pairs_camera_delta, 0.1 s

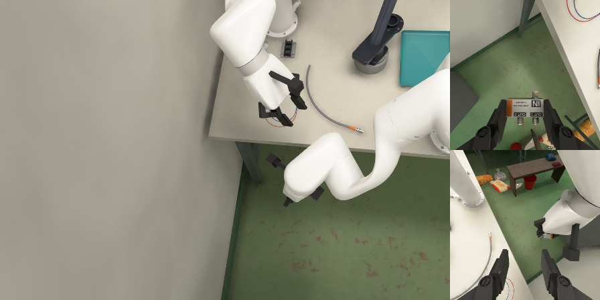R 163 -97 1063, 62 66 42, -63 74 -23, 50. L 209 93 1160, 18 15 97, 61 -79 0, 54. Camera 1247, -19 -35 -92

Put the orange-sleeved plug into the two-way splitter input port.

R: position x=+55 y=-7 z=+35 rotation rx=+2.0 ry=-3.1 rz=-2.6 | L: position x=-24 y=-14 z=-9 rotation rx=+15.2 ry=-2.7 rz=+11.4 grip=-9
